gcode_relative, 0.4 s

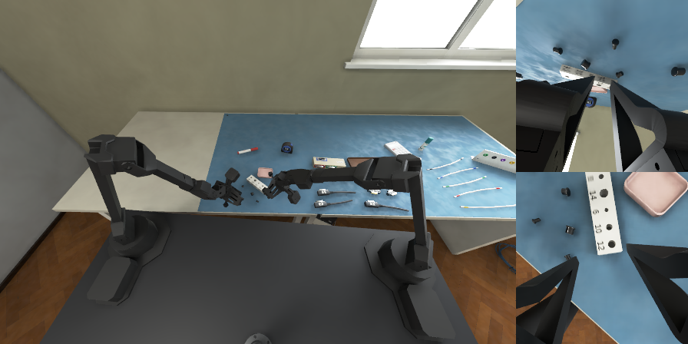R 358 -5 63, 31 39 -87, 83 -56 5, 60. L 323 136 66, 57 -39 -72, 55 83 -1, 21. Camera -130 6 761, 64 5 -76, 8 -100 0

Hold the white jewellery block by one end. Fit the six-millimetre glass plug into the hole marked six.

T1 G91 G1 X1.2 Y0.8 Z-10.3 A-0.8 B-0.1 C0.6 S60.0
T2 G91 G1 X-6.5 Y15.6 Z-22.0 A0.5 B-2.6 C9.7 S20.5
